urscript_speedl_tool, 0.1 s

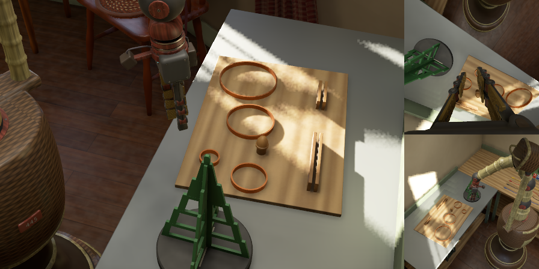R -37 755 838, 9 100 1, -29 1 96, 29. Camera 963, 1 70 72, 100 -1 0

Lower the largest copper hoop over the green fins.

speedl(in_tool([-0.143, 0.178, 0.086, -0.06, -0.06, -0.70]), a=5)
rq_move(198)
